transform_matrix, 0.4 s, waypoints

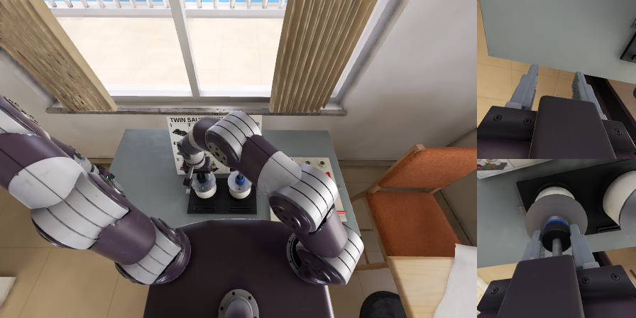R 364 155 155, 0 -1 -100, 0 -100 1, 41. L 274 467 214, -1 -1 -100, 2 -100 1, 54. Base. Head 0 58. Camera 11 3 865, 53 0 -85, 0 -100 0
right matrix: 1.000 0.002 0.000 0.364 0.002 -1.000 -0.009 0.155 0.000 0.009 -1.000 0.155; gripper: 0.041
left matrix: 1.000 0.024 -0.006 0.274 0.024 -1.000 -0.011 0.467 -0.006 0.011 -1.000 0.214; gripper: 0.054
base: 0.000 0.000 0.000
head: 0.001 1.014

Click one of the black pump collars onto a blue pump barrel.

right matrix: 1.000 0.001 0.000 0.364 0.001 -1.000 -0.011 0.155 0.000 0.011 -1.000 0.145; gripper: 0.030
left matrix: 1.000 0.024 -0.004 0.274 0.024 -1.000 -0.013 0.467 -0.004 0.013 -1.000 0.214
head: -0.002 1.012
